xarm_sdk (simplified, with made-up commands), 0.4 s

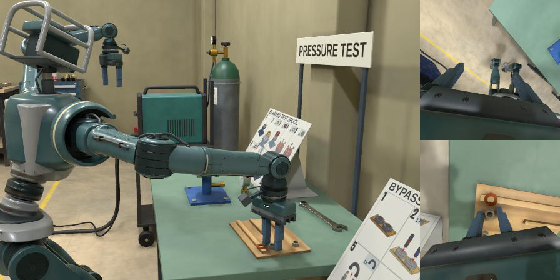R 344 -641 22, 1 0 -100, 3 100 0, 30. L 391 284 378, 0 0 -100, 0 -100 0, 110. Base. Camera -413 -1280 499, 64 74 -21, 76 -65 0
right.set_servo_cartesian([344.3, -641.4, 21.9, -179.9, 0.3, 178.0])
right.set_gripper_position(231)
left.set_servo_cartesian([390.5, 283.9, 377.9, 180.0, 0.0, 0.0])
left.set_gripper_position(850)
base.move(0.0, 0.0, 0.0)

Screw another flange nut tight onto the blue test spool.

right.set_servo_cartesian([344.1, -641.6, 22.1, -179.9, 0.3, 177.8])
right.set_gripper_position(73)
base.move(-0.1, -0.1, 0.0)
